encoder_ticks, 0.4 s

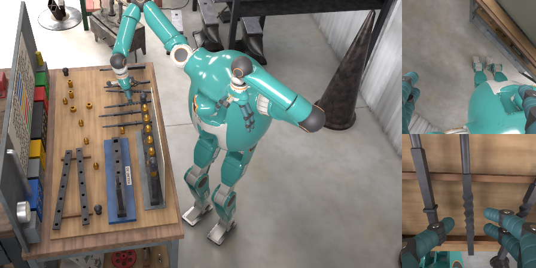R joints 60 125 -76 135 -73 62 -34, 205 -428 925, -14 9 -99, -58 -82 1, 38, tips 0 -28 146, 12 27 147, -12 27 146. L joints 132 80 -65 112 -42 113 -15, 276 208 1276, 0 0 -100, 0 -100 0, 126, tips 0 75 145, 12 -74 147, -12 -74 147. Torso joints 473. Base. Camera 1304 800 2446, -55 -39 -73, -63 78 6
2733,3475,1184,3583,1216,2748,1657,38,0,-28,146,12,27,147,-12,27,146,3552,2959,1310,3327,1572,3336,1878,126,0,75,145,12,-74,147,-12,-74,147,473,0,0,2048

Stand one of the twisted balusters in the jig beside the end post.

2694,3431,1157,3579,1153,2692,1690,17,0,-14,143,12,15,145,-12,15,145,3552,2959,1310,3327,1573,3336,1878,126,0,75,145,12,-74,147,-12,-74,147,473,0,0,2048
